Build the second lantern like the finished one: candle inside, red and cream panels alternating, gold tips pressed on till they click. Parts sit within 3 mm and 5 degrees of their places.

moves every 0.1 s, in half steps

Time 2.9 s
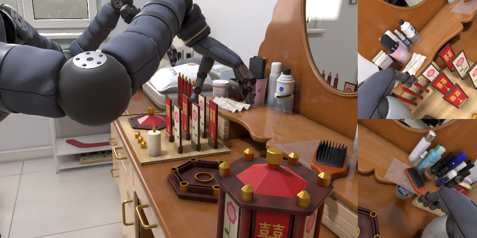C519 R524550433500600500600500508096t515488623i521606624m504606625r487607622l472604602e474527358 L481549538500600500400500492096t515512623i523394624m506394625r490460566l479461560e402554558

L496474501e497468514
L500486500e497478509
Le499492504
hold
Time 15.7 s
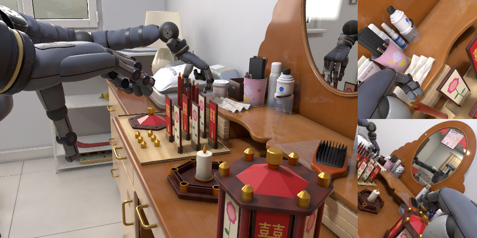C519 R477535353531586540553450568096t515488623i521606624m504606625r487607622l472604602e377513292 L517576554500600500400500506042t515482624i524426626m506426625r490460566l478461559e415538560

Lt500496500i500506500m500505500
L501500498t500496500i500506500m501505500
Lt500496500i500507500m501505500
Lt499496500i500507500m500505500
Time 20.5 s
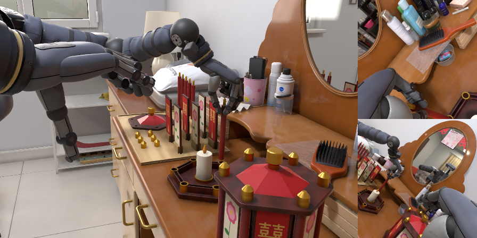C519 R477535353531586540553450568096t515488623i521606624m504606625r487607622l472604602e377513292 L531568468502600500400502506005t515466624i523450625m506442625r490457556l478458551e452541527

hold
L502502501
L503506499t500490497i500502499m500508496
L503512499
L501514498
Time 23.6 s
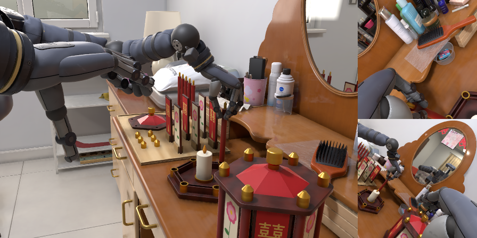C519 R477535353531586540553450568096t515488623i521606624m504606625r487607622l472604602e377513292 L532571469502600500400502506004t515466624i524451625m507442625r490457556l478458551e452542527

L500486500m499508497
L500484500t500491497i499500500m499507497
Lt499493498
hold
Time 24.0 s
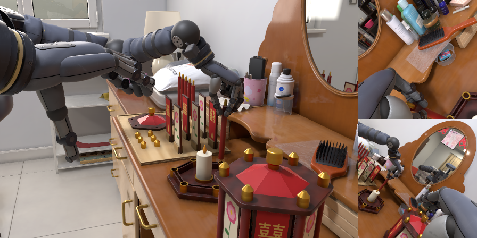C519 R477535353531586540553450568096t515488623i521606624m504606625r487607622l472604602e377513292 L532569469502600500400502506005t515466624i524450625m506442625r490457556l478458551e452541527

Lm500507497
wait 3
L500500500
hold
hold
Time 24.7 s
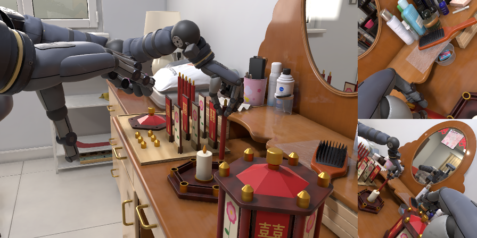C519 R477535353531586540553450568096t515488623i521606624m504606625r487607622l472604602e377513292 L532569469502600500400502506005t515466624i524450625m506442625r490457556l478458551e452541527

L499500496498500499500
L498502493497500497500
L498502495
L498504499
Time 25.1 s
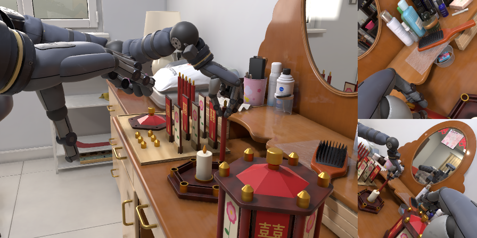C519 R477535353531586540553450568096t515488623i521606624m504606625r487607622l472604602e377513292 L532569468503600499400504506005t515466624i524450625m506442625r490457556l478458551e452542527

hold
hold
hold
L500504500
L499508502
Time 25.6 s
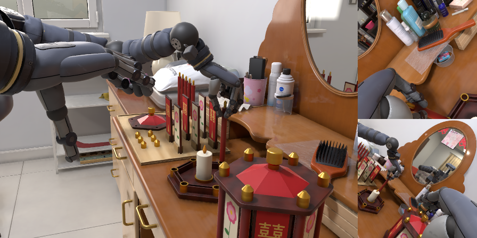C519 R477535353531586540553450568096t515488623i521606624m504606625r487607622l472604602e377513292 L532570468503600499400504506005t515466624i524450625m506442625r490457556l478458551e452543527

L499512502
L500512500e499498504
L500508500
hold
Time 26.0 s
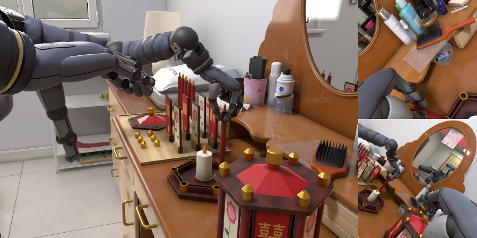C519 R477535353531586540553450568096t515488623i521606624m504606625r487607622l472604602e377513292 L532572468503600499400503506005t515466624i524450625m506442625r490457556l478458551e451543528

hold
L500508500
L500516500
L500520500
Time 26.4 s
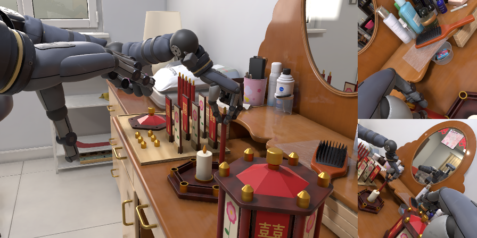C519 R477535353531586540553450568096t515488623i521606624m504606625r487607622l472604602e377513292 L532574468503600499400503506005t515466624i524450625m506442625r490457556l478458551e451543528

L500516500
L500510500
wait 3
Lt500496499m500503499
L499500502t500501500i500499500m500501500
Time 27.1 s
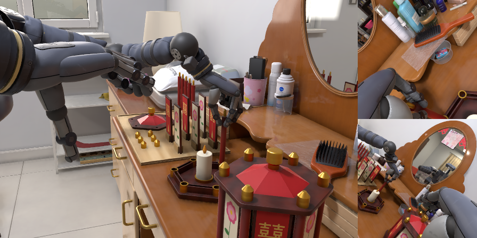C519 R477535353531586540553450568096t515488623i521606624m504606625r487607622l472604602e377513292 L532576468504600499400504506005t515466624i523450625m506442625r490457556l478458551e451544528

L499498502t500502500i500498500m500499500
L500494500t500503500i500497500m500497500
L500476500t500503500i500496500m500496500
L499456502t500507500i500488500m500492500r500501502l500501501
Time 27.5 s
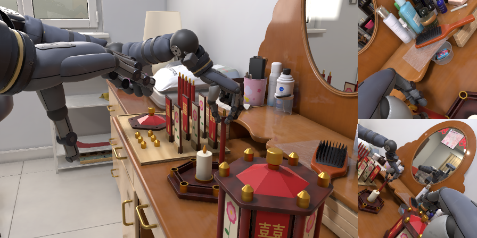C519 R477535353531586540553450568096t515488623i521606624m504606625r487607622l472604602e377513292 L532574468503600499400503506011t514470624i523447625m506439625r490457556l478458551e451544528

L497444514t500510500i500481500m500489500r500503503l500500503
L495448532t500507500r500502506l500501504
L488466564r500501504
L484484590499500502500l501502505
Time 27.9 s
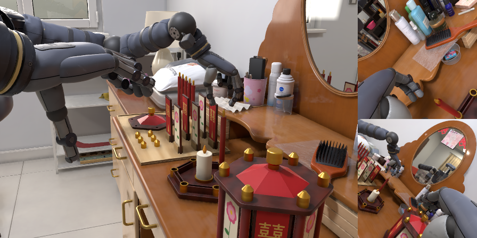C519 R477535353531586540553450568096t515488623i521606624m504606625r487607622l472604602e377513292 L530564477503600499400504506035t514478624i523429625m506428625r490460561l478459555e449539532

L481496604t501500500r500500502l501502503
L481498604l501501503e445490563
L481500604r500500502
L481500604501502503500r500500502
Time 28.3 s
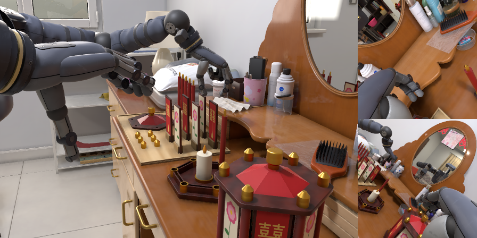C519 R477535353531586540553450568096t515488623i521606624m504606625r487607622l472604602e377513292 L526563500503600499400503506035t515478624i523428625m506428625r490460564l479461559e438538545

L479500603r500500502l500500501
L481500604r500500502
L481500604
L482500602
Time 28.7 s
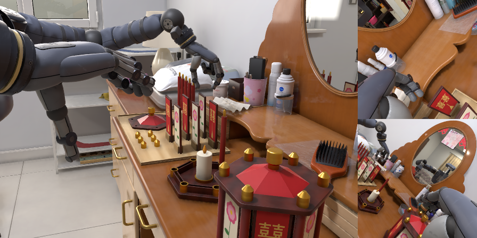C519 R477535353531586540553450568096t515488623i521606624m504606625r487607622l472604602e377513292 L522563520502600499400502507035t515478624i523428625m506428625r490460566l479461560e427536554

L480500601501498503500
L481498604
L481498604e462482522
L482500602
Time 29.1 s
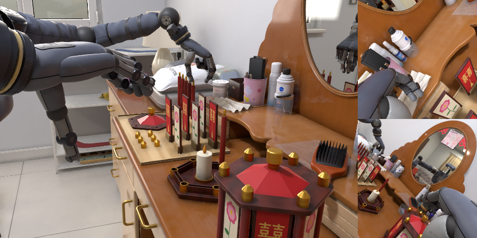C519 R477535353531586540553450568096t515488623i521606624m504606625r487607622l472604602e377513292 L518563545501600500400501506035t515478624i523428625m506428625r490460566l479461560e418534560

L483502600
L484506592
L488512568
L491518542501500503500
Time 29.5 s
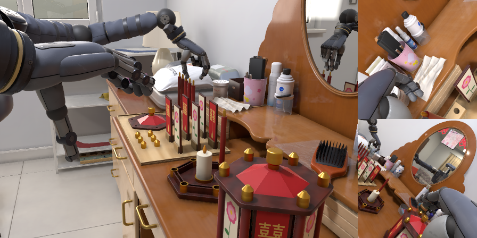C519 R477535353531586540553450568096t515488623i521606624m504606625r487607622l472604602e377513292 L515565562501600499400501506035t515478624i523428625m506428625r490460566l479461560e413532562

L495512519
hold
hold
hold
L500500500
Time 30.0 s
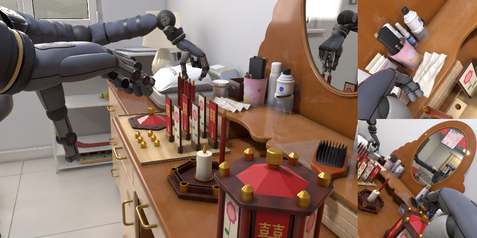C519 R477535353531586540553450568096t515488623i521606624m504606625r487607622l472604602e377513292 L514566563500600500400500506035t515478624i523428625m506428625r490460566l479461560e413533562

hold
L500512500t500495500i500504500m500505500
L501532498
L500546500i500504500m500505500
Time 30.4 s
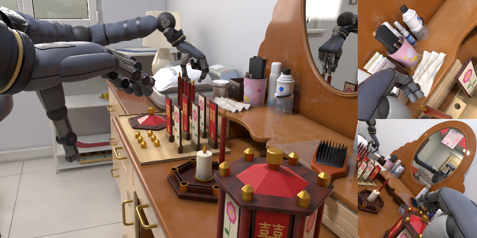C519 R477535353531586540553450568096t515488623i521606624m504606625r487607622l472604602e377513292 L514569563500600500400500506028t515475624i523431625m506432625r490460566l479461560e413534562

L500548500t500496500i500504500m500505500
L500536500t500496500i500504500m500505500
Lt500496500i500504500m500505500
L498504499t500496500i500504500m500505500
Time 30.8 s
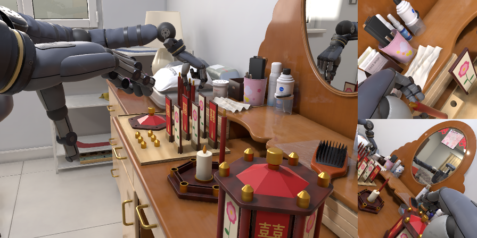C519 R477535353531586540553450568096t515488623i521606624m504606625r487607622l472604602e377513292 L515577563500600500400500506018t515470624i523436625m506438625r490460566l479461560e412536562

Lt500496500i500504500m500505500
Lt500496500i500504500m500505500
Lt499496500i500504500m500505500
Lt499501500i500504500m500500499
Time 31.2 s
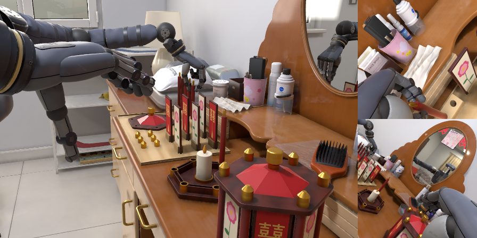C519 R477535353531586540553450568096t515488623i521606624m504606625r487607622l472604602e377513292 L514577563500600500400500506010t516467625i523441625m506443626r490460566l479461560e412536562

Li500505500
L500488500i500505500m500499499
L500468500t500495499i500500499m500502500
L500446500t501489498i499500499m500504499r500500498l500500498
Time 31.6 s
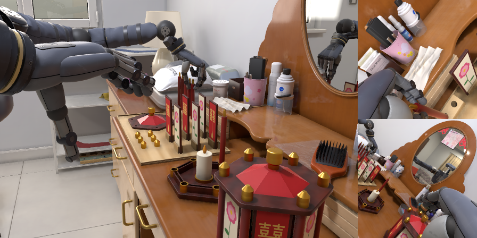C519 R477535353531586540553450568096t515488623i521606624m504606625r487607622l472604602e377513292 L514574563500600500400500506010t515468625i524445625m506442625r490460566l479461560e412535562

L501432498r500500497l501500497
L503418492i499503499m500505498
L504406482r500500497l501499497e518472496
L506400470r500500497e524468494
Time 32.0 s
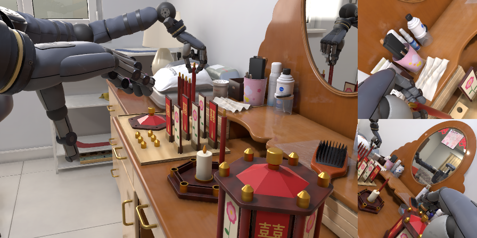C519 R477535353531586540553450568096t515488623i521606624m504606625r487607622l472604602e377513292 L515557561500600500400500506008t515465625i523443625m507442626r490460562l479461556e415530561

L509402457l500500498e527468491
L510410442500500500500t500492497m499506497r500500497l500500498e533476486
L514418433l500500498
L516430421r500499497l500499498
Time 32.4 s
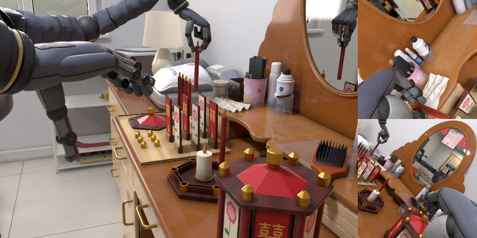C519 R477535353531586540553450568096t515488623i521606624m504606625r487607622l472604602e377513292 L517537550500600500400500506007t515465624i523443625m506442625r491460559l479460554e422524559

L519440413l500499498
L519452407t500491498
L520460403501500498500i500504499r499499499l500499499
L522466399l500499499
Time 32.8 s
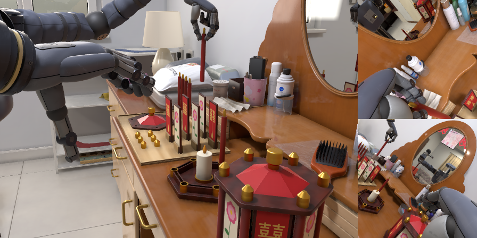C519 R477535353531586540553450568096t515488623i521606624m504606625r487607622l472604602e377513292 L521526530501600500400501506007t515465624i523444625m506442625r490459557l479459552e433521552

L522472397t500491497m500506498r499499499e548480462
L521480397r500498499e547482458
Re500500500 L521486397t500490497m500507497e546484455
L521490395
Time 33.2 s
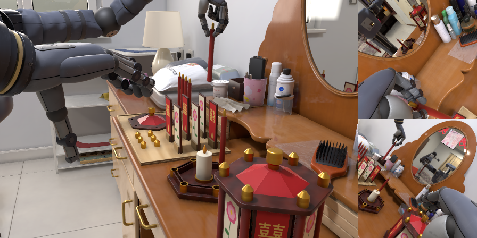C519 R477535353531586540553450568096t515488623i521606624m504606625r487607622l472604602e377513292 L526522508501600501400501506006t515465624i524444625m506442625r490457556l478458551e443517543

L522492393t500490497
L521502395
L521508395
L521518397
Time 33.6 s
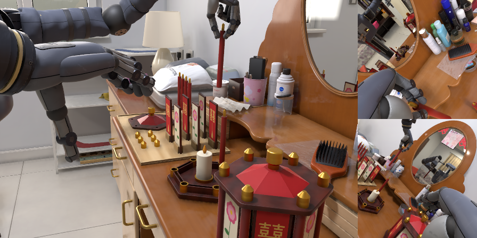C519 R477535353531586540553450568096t515488623i521606624m504606625r487607622l472604602e377513292 L530521485501600501400501506006t515465624i524444625m506442625r490457556l478458551e453515531

L522528399501500498500
L520540405e527508448
L518552411
L516566421
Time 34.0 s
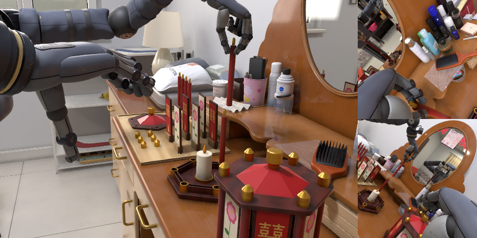C519 R477535353531586540553450568096t515488623i521606624m504606625r487607622l472604602e377513292 L534529464501600501400501506006t515465624i524444625m506442625r490457556l478458551e460517519

L514580433
L511590447
L508596460
L506600472
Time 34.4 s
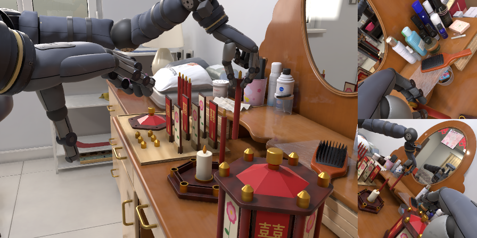C519 R477535353531586540553450568096t515488623i521606624m504606625r487607622l472604602e377513292 L537548452501600501400501506006t515465624i524444625m506442625r490457556l478458551e462527512

L502600482e494546498
L502584490
L501560498
L499536502
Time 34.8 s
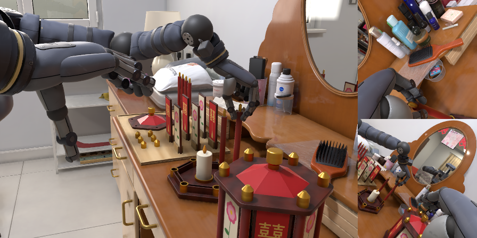C519 R477535353531586540553450568096t515488623i521606624m504606625r487607622l472604602e377513292 L538566449501600501400501506006t515465624i524444625m506442625r490457556l478458551e461535511

Lt499490497m500508496
hold
hold
L500500500
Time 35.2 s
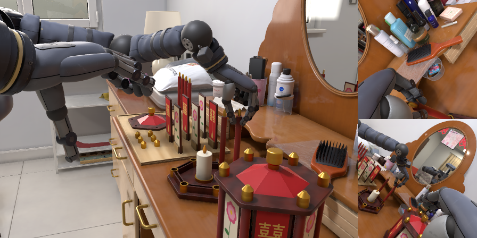C519 R477535353531586540553450568096t515488623i521606624m504606625r487607622l472604602e377513292 L538568450502600501400502506006t515465624i524445625m506443625r490457556l478458551e461536512

hold
L500506500
L501510498
L501514498
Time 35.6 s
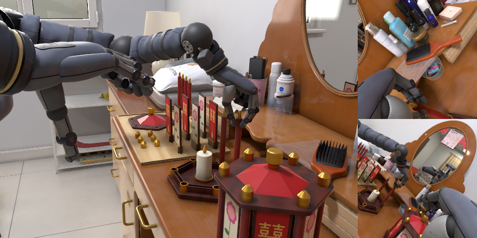C519 R477535353531586540553450568096t515488623i521606624m504606625r487607622l472604602e377513292 L538570449502600501400501506006t515465624i524445625m506443625r490457556l478458551e461537511

L500512500
L500508500
hold
hold
hold
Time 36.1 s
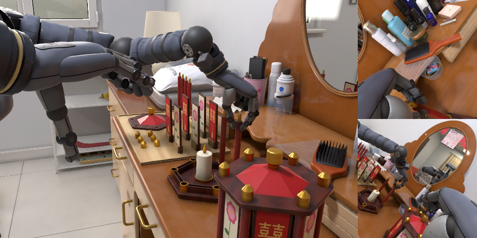C519 R477535353531586540553450568096t515488623i521606624m504606625r487607622l472604602e377513292 L538571449502600501400501506006t515465624i524445625m506443625r490457556l478458551e460538511

L499506502
L499514502
L497520501
L497518501
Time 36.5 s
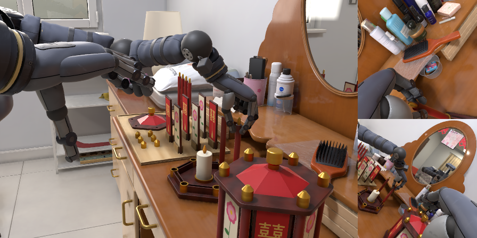C519 R477535353531586540553450568096t515488623i521606624m504606625r487607622l472604602e377513292 L538574449502600501400501506006t515465624i524445625m506443625r490457556l478458551e460539511

hold
L500502500
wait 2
Lt499495498i499501499m500504498
L500500500t500501500i500501500m500501500
L500498500t500501500i500498500m500498500
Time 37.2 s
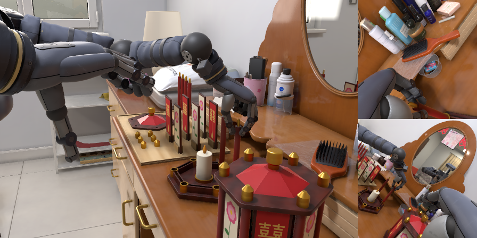C519 R477535353531586540553450568096t515488623i521606624m504606625r487607622l472604602e377513292 L537575449502600501400502506008t515466624i524444625m506443625r490457556l478458551e460540511

L500492500t500502500i500497500m500497500
L500474500t500503500i500496500m500496500
L499454502t500507500i500491500m500492500r500501502l500501501
L496446518t500510500i500487500m500489500r500504504l501503503
